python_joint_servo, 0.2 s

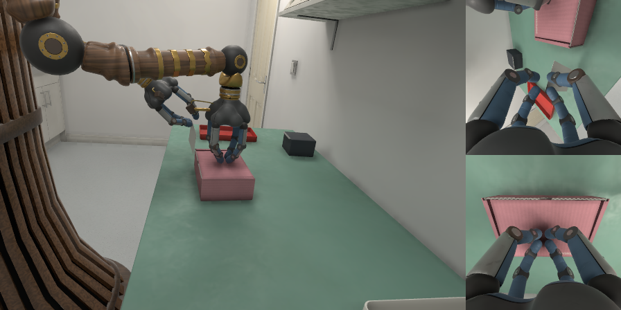R joints -6 11 -18 85 3 -96 -27, 586 -52 952, 0 0 -100, 64 77 0, 16, tips 0 -18 179, 18 0 179, 0 18 179, -18 0 179. L joints -32 -29 -4 118 -43 -55 102, 477 124 1023, 76 11 -64, -35 -76 -54, 27, tips 0 24 179, 24 0 178, 0 -23 179, -25 -2 179. Torso joints 690. Base. Camera 483 -849 1266, 15 92 -36, 99 -12 9
right.servo_j([-0.103, 0.189, -0.306, 1.492, 0.056, -1.669, -0.463])
right.gripper.move(0.016)
right.move_thumb(0.000, -0.018, 0.179)
right.move_index(0.018, 0.000, 0.179)
right.move_middle(0.000, 0.018, 0.179)
right.move_ring(-0.018, 0.000, 0.179)
left.servo_j([-0.561, -0.504, -0.073, 2.051, -0.742, -0.968, 1.787])
left.gripper.move(0.027)
left.move_thumb(0.000, 0.024, 0.179)
left.move_index(0.024, 0.000, 0.178)
left.move_middle(0.000, -0.023, 0.179)
left.move_ring(-0.025, -0.002, 0.179)
torso.move(0.690)
base.move(0.000, 0.000, 0.000)

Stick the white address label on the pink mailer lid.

right.servo_j([-0.100, 0.141, -0.307, 1.558, 0.043, -1.691, -0.463])
right.move_middle(0.000, 0.019, 0.179)
left.servo_j([-0.561, -0.504, -0.074, 2.053, -0.737, -0.968, 1.785])
left.gripper.move(0.028)
left.move_thumb(0.000, 0.023, 0.179)
left.move_ring(-0.024, 0.000, 0.178)
